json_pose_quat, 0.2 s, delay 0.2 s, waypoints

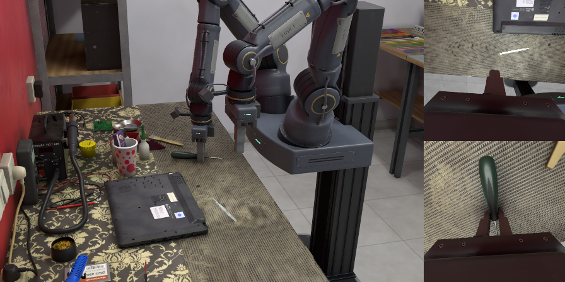R 343 -34 14, 0 0 -100, -35 -94 0, 16. L 340 384 233, 0 1 -100, 0 -100 -1, 0. Base. Camera 671 1451 747, -22 -89 -41, -97 23 1
{"right": {"position": [0.343, -0.034, 0.014], "rotation": [0.002, 0.984, -0.176, -0.001], "gripper": 0.016}, "left": {"position": [0.340, 0.384, 0.233], "rotation": [0.003, -1.000, 0.001, 0.001], "gripper": 0.000}, "base": [0.000, 0.000, 0.000]}

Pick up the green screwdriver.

{"right": {"position": [0.343, -0.034, 0.064], "rotation": [-0.001, 0.985, -0.175, -0.002], "gripper": 0.000}, "left": {"position": [0.360, 0.338, 0.253], "rotation": [-0.045, -0.991, -0.119, 0.048], "gripper": 0.040}}
